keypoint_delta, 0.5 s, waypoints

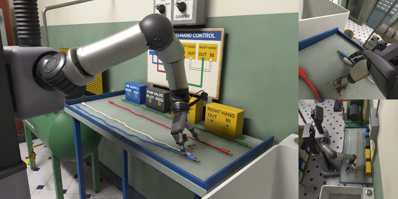R 141 360 707, 47 87 -15, -60 19 -77, 52, tips 13 -4 104, 13 85 103, 5 36 63, -8 34 55. Base. Camera 386, 0 27 96, 100 -1 0

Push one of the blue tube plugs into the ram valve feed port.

R533500528497501498503500505i500497502m500500500r500500501
